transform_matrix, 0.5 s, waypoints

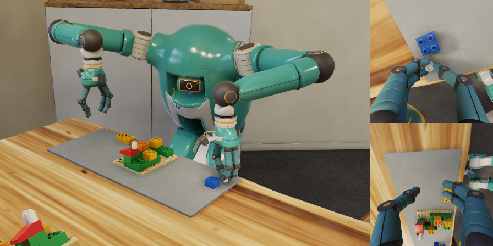R 483 -167 124, 0 0 -100, -98 17 0, 45, tips 0 -31 145, 12 30 147, -12 30 146. L 515 322 30, 3 6 -100, -56 -83 -7, 6, tips 0 11 146, 12 -11 147, -12 -12 147. Base. Camera 1433 666 552, -83 -43 -36, -47 88 3
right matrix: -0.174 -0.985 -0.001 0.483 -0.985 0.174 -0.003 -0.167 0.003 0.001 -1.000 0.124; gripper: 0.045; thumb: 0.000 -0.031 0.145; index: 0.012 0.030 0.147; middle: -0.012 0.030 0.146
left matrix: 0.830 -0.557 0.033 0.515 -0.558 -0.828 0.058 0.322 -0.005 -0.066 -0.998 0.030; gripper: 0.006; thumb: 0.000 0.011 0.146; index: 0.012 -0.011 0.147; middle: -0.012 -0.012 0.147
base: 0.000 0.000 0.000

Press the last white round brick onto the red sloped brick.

right gripper: 0.044; thumb: 0.000 -0.032 0.145
left matrix: 0.830 -0.557 0.033 0.519 -0.558 -0.828 0.058 0.310 -0.005 -0.067 -0.998 0.099; gripper: 0.000; thumb: 0.000 0.007 0.144; index: 0.012 -0.009 0.146; middle: -0.012 -0.008 0.146
